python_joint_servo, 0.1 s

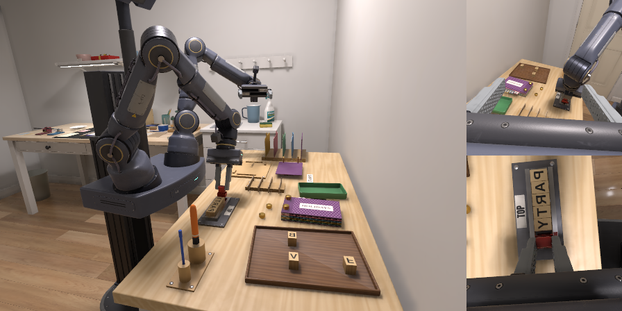R joints -19 41 18 113 127 -70 157, 372 -99 837, 5 -41 -91, -99 -12 1, 21. L joints 37 1 3 111 61 88 60, 387 228 1102, 37 -92 -16, -93 -38 4, 110. Torso joints 437. Base. Camera 719 -820 1172, -37 88 -28, 93 38 -4
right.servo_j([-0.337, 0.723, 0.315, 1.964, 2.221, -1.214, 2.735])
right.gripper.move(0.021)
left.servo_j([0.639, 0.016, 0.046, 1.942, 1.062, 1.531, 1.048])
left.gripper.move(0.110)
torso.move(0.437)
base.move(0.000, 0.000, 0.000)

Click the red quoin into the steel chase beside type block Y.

right.servo_j([-0.338, 0.729, 0.314, 1.967, 2.215, -1.207, 2.741])
right.gripper.move(0.012)
